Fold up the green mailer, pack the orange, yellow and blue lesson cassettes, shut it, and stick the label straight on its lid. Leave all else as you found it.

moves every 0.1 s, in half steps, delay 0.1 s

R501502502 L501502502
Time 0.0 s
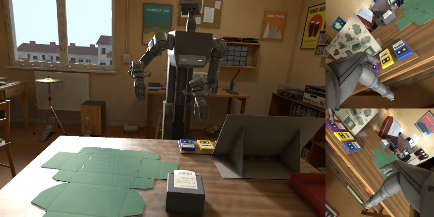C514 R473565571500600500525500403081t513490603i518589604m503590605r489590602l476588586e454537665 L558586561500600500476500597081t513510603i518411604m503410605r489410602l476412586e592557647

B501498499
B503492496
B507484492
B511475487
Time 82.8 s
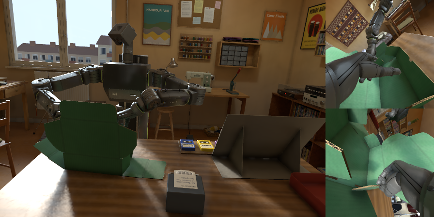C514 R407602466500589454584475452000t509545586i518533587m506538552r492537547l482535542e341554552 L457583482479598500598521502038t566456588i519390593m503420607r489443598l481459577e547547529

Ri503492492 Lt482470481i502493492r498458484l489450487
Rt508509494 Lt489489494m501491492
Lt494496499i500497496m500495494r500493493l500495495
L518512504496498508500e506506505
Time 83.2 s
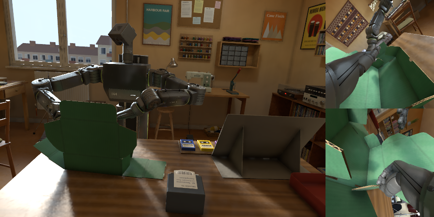C514 R407602466500589454584475452000t509545586i518533586m506538552r492537547l482535542e341554552 L457583482479598500598521502023t549414563i522382585m504374589r485382586l466398573e547547529

L540528511491496519500t498499500
L562546517487494529500
L574556521485494538500
L580560522483494542500t501500499
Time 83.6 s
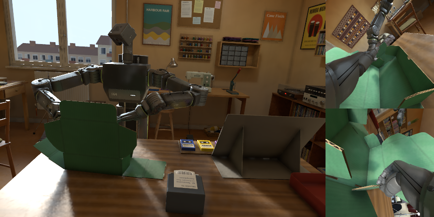C514 R407602466500589454584475452000t509545585i518533586m506538552r492537547l482535542e341554552 L461587484471596495596529503024t547413563i522382584m503371585r485378582l467397572e553550535

Rt508510494i502491493 L580562522483492542500
L578568520482492540500t500500499
L573574519484492536500t499500500
L556580514488494528500
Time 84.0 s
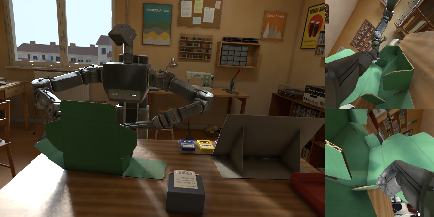C514 R407602466500589455584475452000t509545585i518533586m506538552r492537547l482535542e341554552 L473596487450585485586551502024t547413562i522382584m503371585r485378582l467397572e562560549

L533580508493496517500e485564528
L515570504e477558512
L504554502e475546503
L502538499e479532495
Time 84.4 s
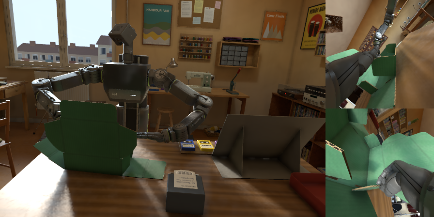C514 R407602466500589455584475452000t509545585i518533586m506538552r492537547l482535542e341554552 L480608488440577479579562501024t546413562i522382584m503371585r485378582l467397572e563569557

L502526496502500499500
L500516490506502498500
L496512481509504496500i500500499
L493510473512506496500i500502502
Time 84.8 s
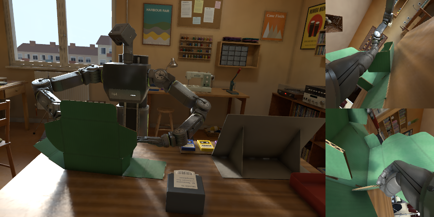C514 R407602466500589455584475452000t509545585i518533586m506538552r492537547l482535542e341554552 L480612488439577480578562501026t546413562i522378580m503371585r485378582l467397572e560573556

L491512470512506496500
L490512468512508496500
L488512467514508495500i501504503
L489512464514508495500i501504504
